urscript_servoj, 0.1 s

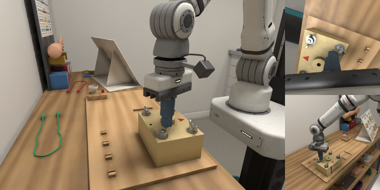R joints -21 20 109 0 51 88, 514 171 114, 0 0 -100, 92 39 0, 0. Torso joints 467. Camera 692 520 328, -30 -89 -35, -95 32 0
servoj([-0.3630, 0.3511, 1.8985, -0.0055, 0.8910, 1.5419])
rq_move(255)
set_torso([0.467])

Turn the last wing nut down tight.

servoj([-0.4021, 0.3651, 1.8808, 0.0022, 0.9014, 1.4976])
